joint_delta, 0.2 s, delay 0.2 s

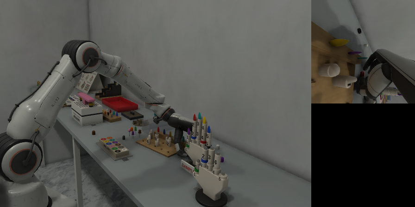R joints 10 35 92 -84 68 46, 633 -308 3, -42 -45 -79, 68 -73 5, 15, tips 23 41 154, 24 93 156, 9 62 106, -14 57 94, -30 56 85. Torso joints 354. Base. Camera -328 -705 508, 82 50 -26, 53 -85 2

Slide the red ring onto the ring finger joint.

R499501499499503499494t501504501i500495500m500500500r500500501l500500500 B500500500
